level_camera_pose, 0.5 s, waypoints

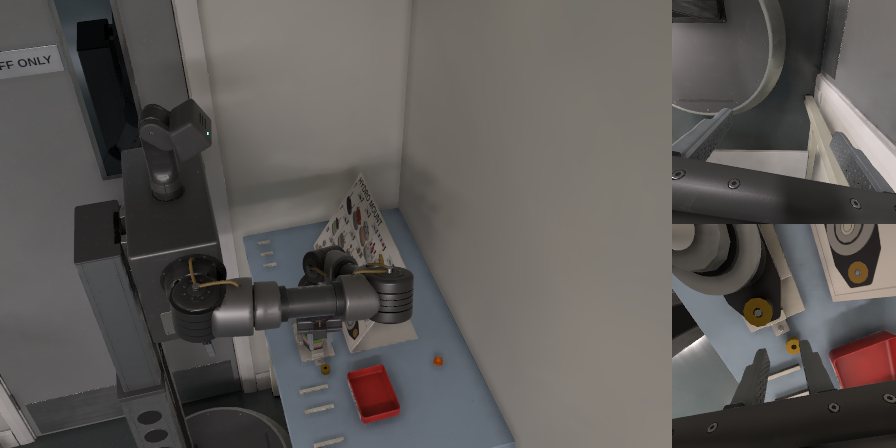R -54 1443 1089, 0 100 0, 100 0 8, 34. L -410 1794 1380, 9 100 2, -5 -2 100, 110. Camera 2381, -1 68 73, 100 1 0
R486861522500600500600500508034 L397948595509600502495498600110

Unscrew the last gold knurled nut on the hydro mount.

R483858534500600500599500485034
